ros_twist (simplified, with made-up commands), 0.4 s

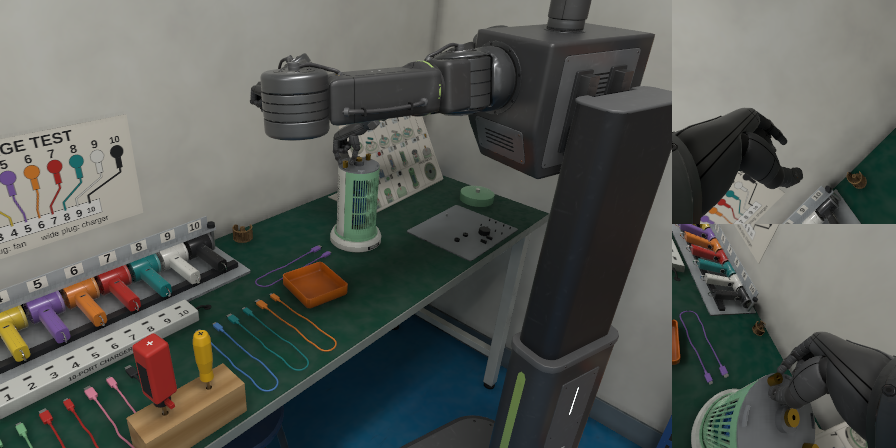R 537 150 1060, -1 0 -100, 74 67 -1, 11, tips 12 22 104, 14 53 106, 6 38 63, -9 34 57, -18 34 50. L 487 387 1229, 42 4 -91, -90 -8 -42, 23, tips 13 -15 104, 13 -64 105, 6 -37 62, -8 -33 55, -18 -33 50. Base. Camera -588 836 1582, 76 -45 -48, -50 -87 2

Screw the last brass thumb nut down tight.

right_twist: {linear: {x: -0.001, y: 0.000, z: -0.003}, angular: {x: 0.00, y: 0.00, z: 0.00}}
right_gripper: {position: 0.000}
right_thumb: {thumb_x: -0.015, thumb_y: 0.019, thumb_z: 0.000}
right_index: {index_x: 0.012, index_y: -0.020, index_z: -0.002}
right_middle: {middle_x: 0.000, middle_y: 0.000, middle_z: 0.000}
right_ring: {ring_x: 0.000, ring_y: 0.000, ring_z: 0.000}
right_little: {little_x: 0.000, little_y: 0.000, little_z: 0.000}
left_twist: {linear: {x: 0.000, y: 0.000, z: 0.000}, angular: {x: 0.00, y: 0.00, z: 0.00}}
left_gripper: {position: 0.023}
left_thumb: {thumb_x: 0.000, thumb_y: 0.000, thumb_z: 0.000}
left_index: {index_x: 0.000, index_y: 0.000, index_z: 0.000}
left_middle: {middle_x: 0.000, middle_y: 0.000, middle_z: 0.000}
left_ring: {ring_x: 0.000, ring_y: 0.000, ring_z: 0.000}
left_little: {little_x: 0.000, little_y: 0.000, little_z: 0.000}
cmd_vel: {linear: {x: 0.000, y: 0.000}, angular: {z: 0.000}}
